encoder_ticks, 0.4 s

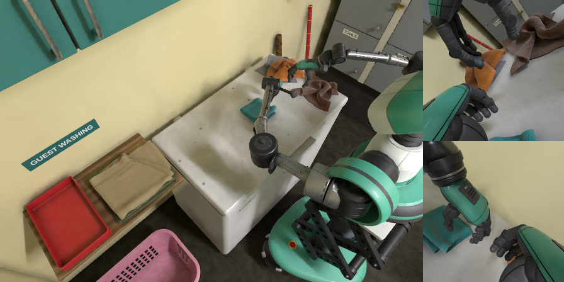R joints 75 69 -65 117 68 -59 37, 520 -203 1001, 4 14 -99, 97 25 8, 55, tips 15 12 124, 21 82 125, 4 82 125, -13 82 121, -28 84 109. L joints 86 13 -84 72 83 -48 -16, 576 -110 934, 14 -3 -99, -34 94 -8, 48, tips 15 -16 124, 21 -78 125, 4 -78 125, -13 -79 122, -28 -81 109. Torso joints 259. Base. Camera 60 692 1906, 44 -35 -83, -66 -75 -4
2902,2831,1305,3374,2823,1375,2470,55,15,12,124,21,82,125,4,82,125,-13,82,121,-28,84,109,3022,2201,1090,2864,2989,1500,1866,48,15,-16,124,21,-78,125,4,-78,125,-13,-79,122,-28,-81,109,259,0,0,2048

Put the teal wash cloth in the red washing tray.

2902,2831,1305,3374,2823,1374,2470,55,15,12,124,21,82,125,4,82,125,-13,83,121,-28,83,109,3039,2264,1066,2982,2851,1503,2145,56,15,-12,124,21,-81,125,4,-81,125,-13,-82,122,-28,-84,109,259,0,0,2048
